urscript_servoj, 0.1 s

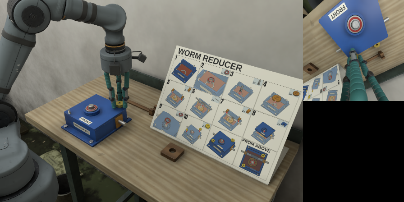R joints -64 84 24 88 -23 80 127, 485 17 80, 0 0 -100, -18 98 0, 29. Torso joints 657. Camera -104 -605 629, 65 53 -54, 62 -78 -1
servoj([-1.1219, 1.4588, 0.4255, 1.5340, -0.3991, 1.4026, 2.2207])
rq_move(197)
set_torso([0.657])

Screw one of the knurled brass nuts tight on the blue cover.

servoj([-1.1291, 1.4685, 0.4327, 1.5222, -0.4002, 1.4082, 2.4863])
rq_move(218)
